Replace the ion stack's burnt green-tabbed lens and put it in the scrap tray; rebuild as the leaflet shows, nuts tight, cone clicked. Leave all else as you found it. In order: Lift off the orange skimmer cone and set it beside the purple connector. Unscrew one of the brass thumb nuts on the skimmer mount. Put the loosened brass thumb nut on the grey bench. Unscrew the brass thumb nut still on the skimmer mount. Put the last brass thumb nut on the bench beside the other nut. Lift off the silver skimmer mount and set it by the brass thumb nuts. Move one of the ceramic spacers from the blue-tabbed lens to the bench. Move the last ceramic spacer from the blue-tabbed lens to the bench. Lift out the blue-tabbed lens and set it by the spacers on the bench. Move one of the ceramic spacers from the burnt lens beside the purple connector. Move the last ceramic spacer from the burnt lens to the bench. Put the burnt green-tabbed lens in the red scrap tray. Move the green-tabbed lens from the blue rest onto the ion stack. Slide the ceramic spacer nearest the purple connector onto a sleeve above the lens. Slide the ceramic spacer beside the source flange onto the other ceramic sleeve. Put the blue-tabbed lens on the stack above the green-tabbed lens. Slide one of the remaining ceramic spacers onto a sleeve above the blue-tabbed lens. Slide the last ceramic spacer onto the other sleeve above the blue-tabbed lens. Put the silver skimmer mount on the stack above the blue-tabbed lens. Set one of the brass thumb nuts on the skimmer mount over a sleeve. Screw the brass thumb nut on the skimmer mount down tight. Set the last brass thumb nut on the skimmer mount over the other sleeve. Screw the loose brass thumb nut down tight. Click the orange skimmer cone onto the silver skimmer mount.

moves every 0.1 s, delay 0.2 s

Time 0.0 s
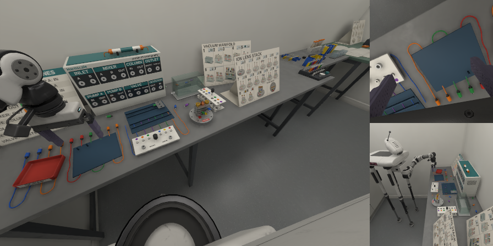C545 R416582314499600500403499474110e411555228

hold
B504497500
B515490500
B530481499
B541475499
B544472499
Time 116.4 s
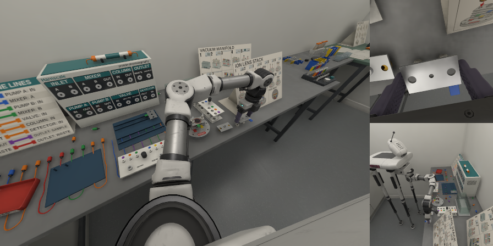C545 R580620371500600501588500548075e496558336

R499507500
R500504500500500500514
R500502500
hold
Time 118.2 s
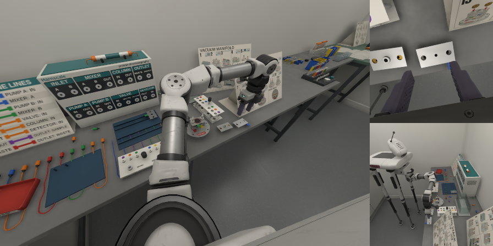C545 R575597370500600502588500548049e492547333

R445492490e446496488
R443499489
R443502489499500500500
R443502489
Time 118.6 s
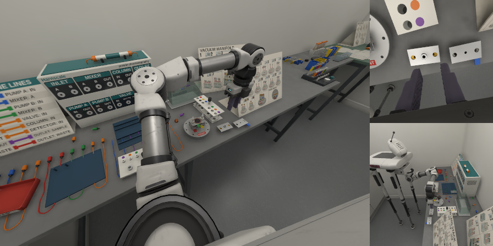C545 R551592366499600502588500548028e471544328

R444502489
R444503490
R445503490
R451502491
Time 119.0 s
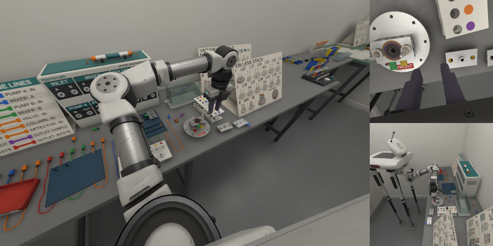C545 R531593362500600501588500548028e451544318

R460501492
R472501495e480506485
R483501497
R492501499
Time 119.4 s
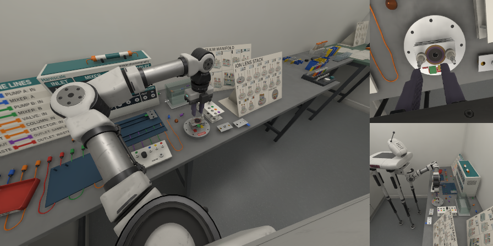C545 R513594359500600501588500548028e438545309

hold
R500500500
hold
hold
R500515500
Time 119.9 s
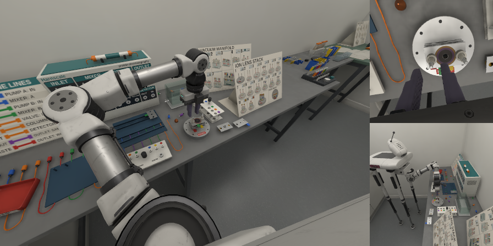C545 R512594359499600501588500548028e437546308

R500529500
R500532500
R500523501
R500514500
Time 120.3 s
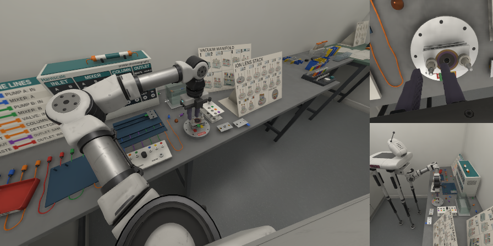C545 R512603359499600500588501548028e436550309

R500509500
R500505500
hold
hold
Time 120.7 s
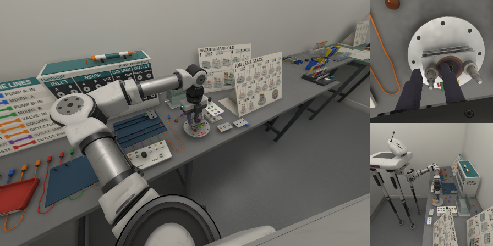C545 R512607359499600501588500548028e436552309

R500500500500500500472
hold
hold
hold
hold
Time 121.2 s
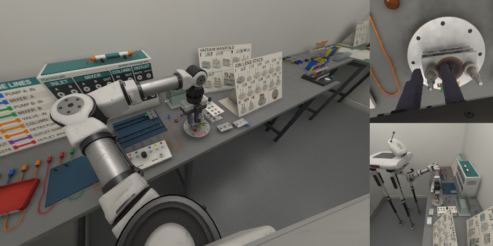C545 R512607359499600501588500548018e436552309

hold
R500498500500507500500
R500496500500515500500
R500494500500519500500
R500493500500517500500
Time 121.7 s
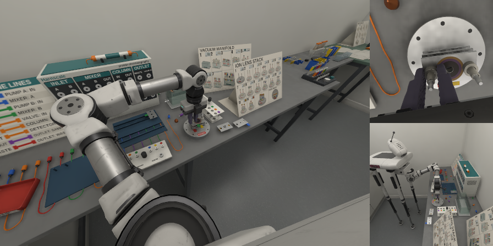C545 R512607359499600501590500543018e435552309

R500491500500511500500
R500490500
R500489500
R500487500
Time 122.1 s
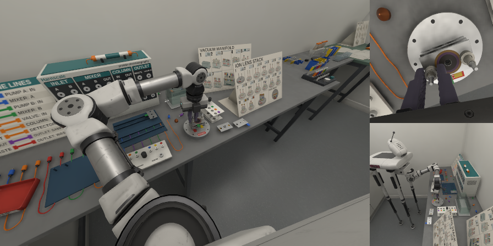C545 R512603359499600501597501524018e436552309

R500480500
R500475501
R499479504
R498487507
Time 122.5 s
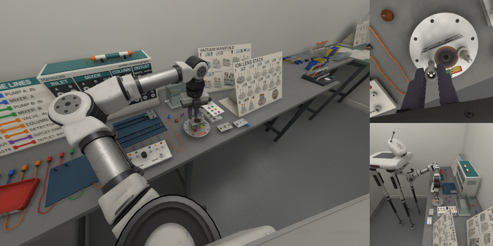C545 R512597359499600501597500524018e437548309

R499495505
hold
R500500500
hold
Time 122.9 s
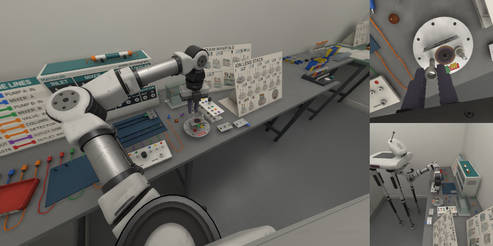C545 R511592361499600501597501524018e438547309

hold
R498498505
R497496513
R494496527
R491499538
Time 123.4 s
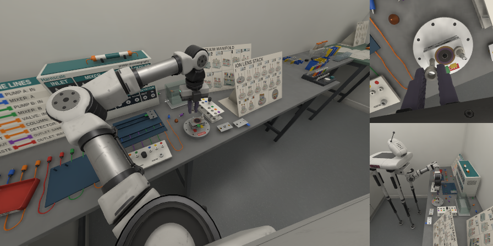C545 R511591363499600501597500524018e438547310

R490508545e514512517
R490518544
R492534534
R495545521
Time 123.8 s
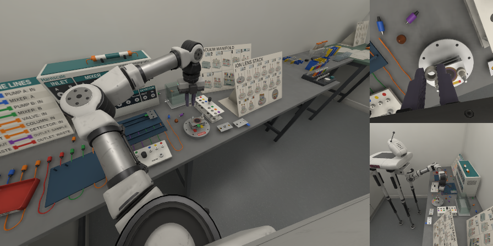C545 R507594380499600500597501524018e444550316

R498551510
R499549504
R499542501
R500533500
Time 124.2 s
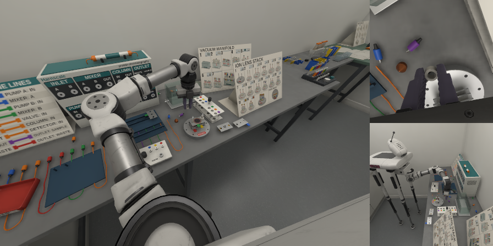C545 R506610386499600500597501524018e444559319

R500522500
R500513500
R500507500
R500505500500500499510
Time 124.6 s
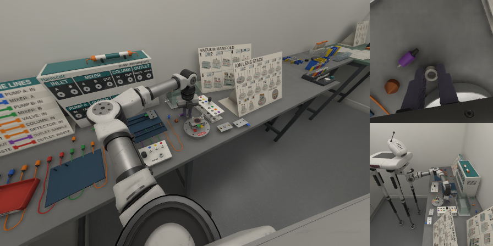C545 R505622386499600501597501524018e443564319

hold
hold
hold
hold
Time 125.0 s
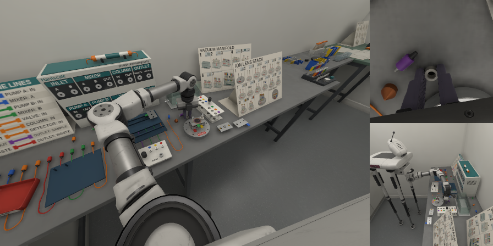C545 R505624386500600501597500524028e443565319

hold
R500494500
R500485500
R500470500
R500459500
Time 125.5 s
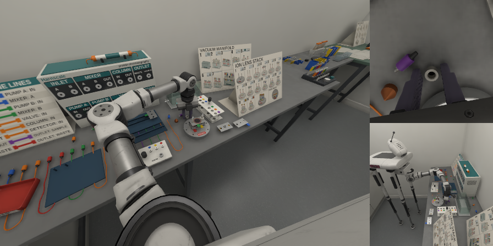C545 R505622386500600501597500524028e443564319

R502450498
R505448495
R512451487
R519460479
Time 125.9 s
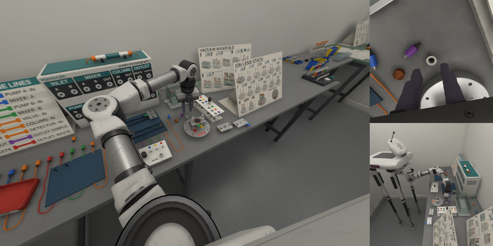C545 R506603385500600501597500524028e444555318

R527477469e503488498
R531494465
R529503466
R524504472
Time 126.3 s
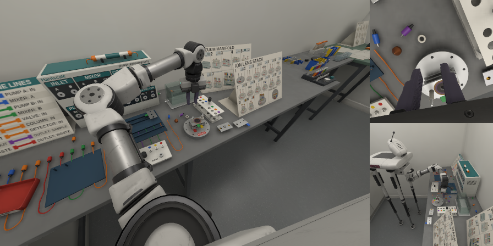C545 R515593376500600501597500524028e446549317

R517503481
R511502488
R505501495
R502501498
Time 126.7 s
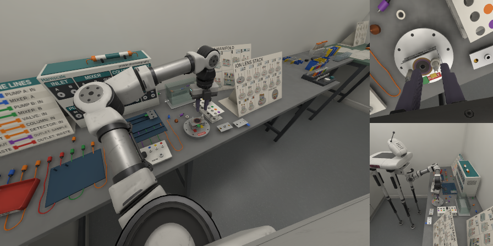C545 R524594365500600501597500524028e447548317

hold
R500501500500500501500
hold
hold
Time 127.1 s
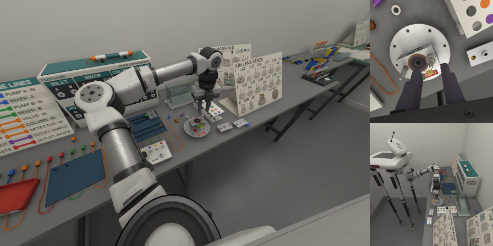C545 R524594364500600501597500524028e447548317

R500515500
R500528500
R499531500
R499523501
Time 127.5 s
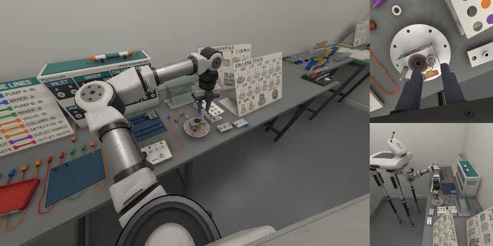C545 R524600365499600501597501524028e446550318

R500515500
R500509500
R500504500
hold
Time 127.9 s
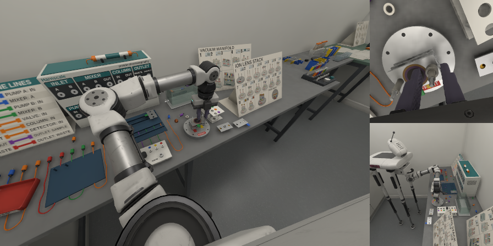C545 R524607365499600501597501524028e446553318

hold
R500500500500500500472
hold
hold
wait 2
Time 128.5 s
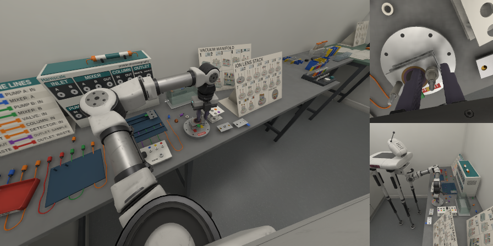C545 R524607365499600501597501524019e445553318

hold
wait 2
R500498500500493500500
R500496500500486500500
R500494500500482500500
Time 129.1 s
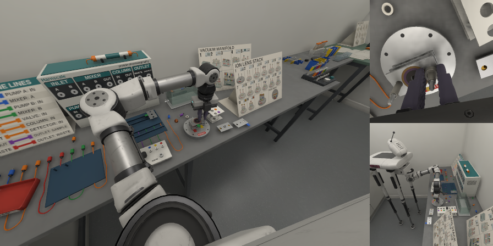C545 R524607365499600501596501527017e446553318

R500493500500482500500
R500492500500488500500
R500491500
R500489500
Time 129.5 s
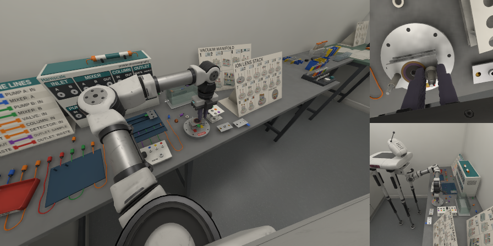C545 R524605365499600501588500547017e446550317

R500486500
R500479500
R500474500e503493499
R499478504e503495500
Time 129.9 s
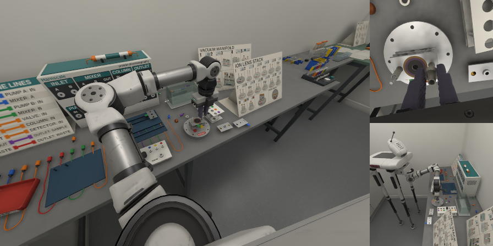C545 R524599365499600501588500548017e447547317

R498488506
R498495506
R499497505
hold
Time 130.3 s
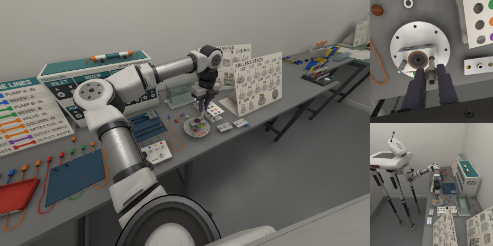C545 R524593365499600499588501548017e448546317

hold
hold
R499501500501500500500
R500501498
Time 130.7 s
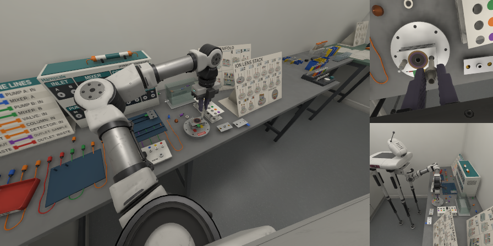C545 R524592366499600499588501548017e448546317

R500501498
hold
hold
hold
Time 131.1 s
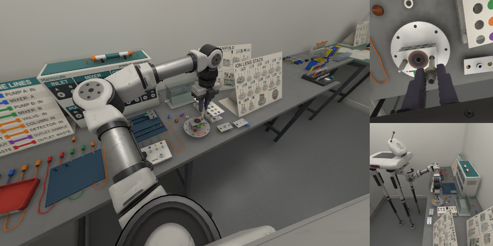C545 R524593365499600501588500548017e447545316

R500508500
R501516500
R501521500
R500521500500501500500
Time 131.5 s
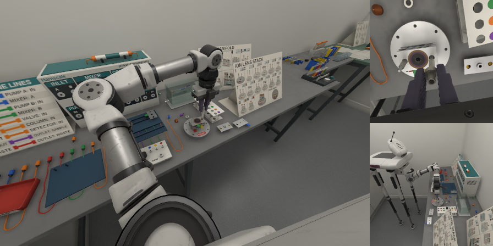C545 R524596365499600500588500548017e447547317

R500520500500508499500
R500517500500515499500
R500514500500519500500
R500512500500520500500
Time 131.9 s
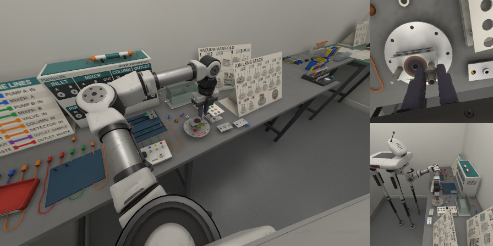C545 R524603365500600500592500539017e446551318

R500509500500520500500
R500506500500520500500
R500503500500520500500
R501501500501519500500
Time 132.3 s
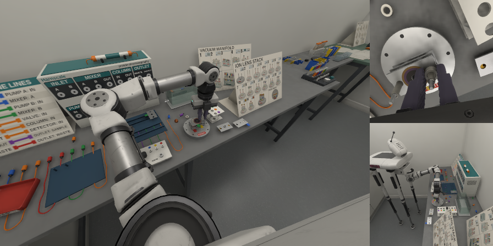C545 R524607365500600500599500512017e445555319

R501499500500512500500
R500498500
hold
hold
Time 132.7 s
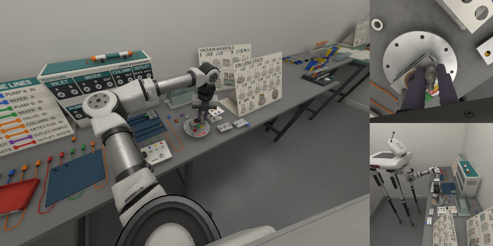C545 R524607365499600500600501494017e446555319

hold
R500498500500493500500
R500496500500486500500
R500494500500481500500
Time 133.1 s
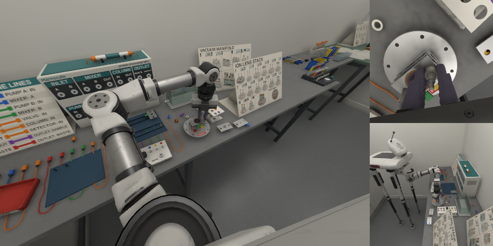C545 R524607365499600500600501495017e446555319

R500493500500482500500
R500492500500489500500
R500491500
R500490500
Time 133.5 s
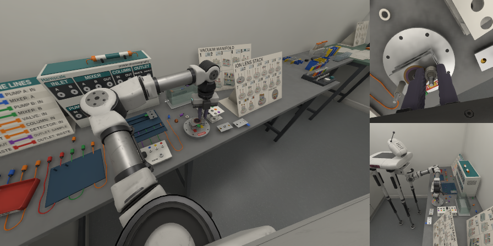C545 R524604365500600500598500519017e446552318

R500487500
R500480500
R500475501
R499479504
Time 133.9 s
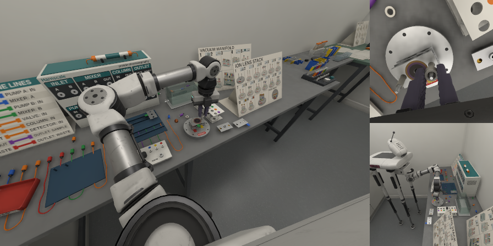C545 R524600365500600500598500519017e446549317

R498487506
R498495505
hold
hold
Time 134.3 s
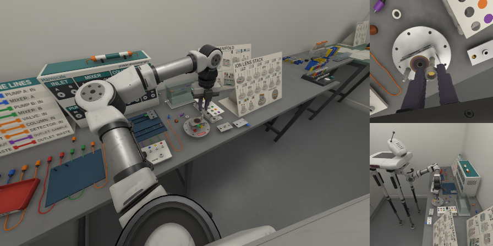C545 R524592366500600500598500519017e448547317

hold
R498498506
R496496513
R492496526e507504506
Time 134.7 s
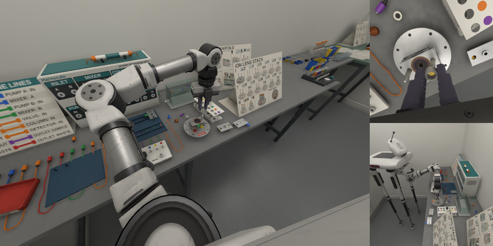C545 R523592368500600500598500519017e448547317

R488500537501499500500e510507509
R486509544e512511512
R486519542
R490534532
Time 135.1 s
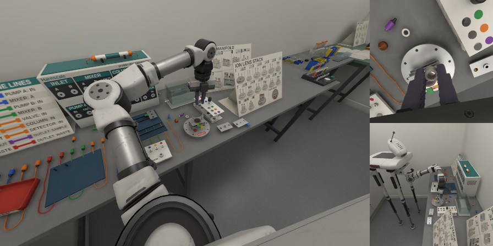C545 R518593383500600500598500520017e452549321

R493545520
R497551510
R499549504
R500541500
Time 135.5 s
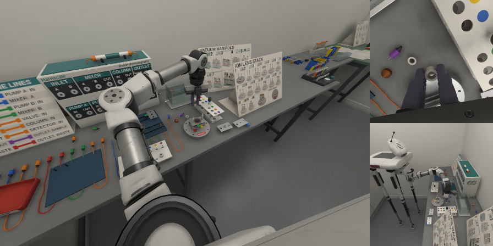C545 R516608390499600501598500520017e453557324

R500532500
R500521500
R500514500
R500507500
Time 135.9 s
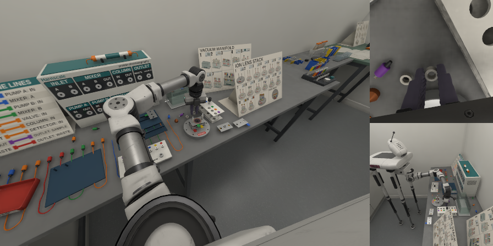C545 R516622390500600501598500520017e452564325

R500505500500500500511
hold
hold
hold
